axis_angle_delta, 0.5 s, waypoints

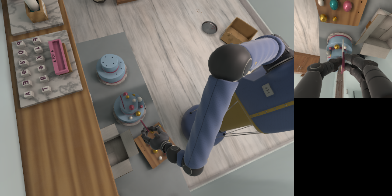R 825 -123 309, 17 -63 -75, 97 26 1, 0, tips 0 -11 176, 15 11 177, -15 10 178. Base. Camera 944 -36 1262, -19 -28 -94, -92 39 7

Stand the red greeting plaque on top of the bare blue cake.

position: -1.1 -18.3 8.1; rotation: -0.13 0.18 0.98 2.9; thumb: 0.0 3.0 -1.8; index: 0.0 -2.3 -1.2; middle: 0.0 -2.4 -1.2
base: 0.0 0.0 0.0
